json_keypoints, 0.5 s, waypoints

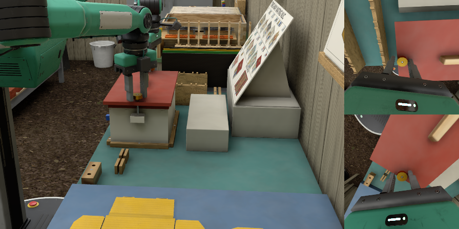R 459 -240 945, 0 1 -100, 69 72 0, 37. L 459 59 945, -1 0 -100, -21 -98 0, 37. Base. Camera 652 -1400 1344, -8 93 -36, 100 8 0
{"right": {"points": [459.7, -240.9, 1065.4, 439.5, -260.4, 945.3, 479.3, -219.2, 945.6]}, "left": {"points": [459.6, 59.0, 1065.0, 452.7, 30.6, 945.1, 464.8, 86.9, 944.9]}, "base": [0.0, 0.0, 0.000]}

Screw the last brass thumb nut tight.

{"right": {"points": [459.7, -239.8, 1065.4, 470.8, -265.6, 945.2, 448.3, -213.0, 945.5]}, "left": {"points": [459.1, 57.4, 1065.3, 482.7, 41.4, 945.3, 435.5, 74.2, 945.4]}}
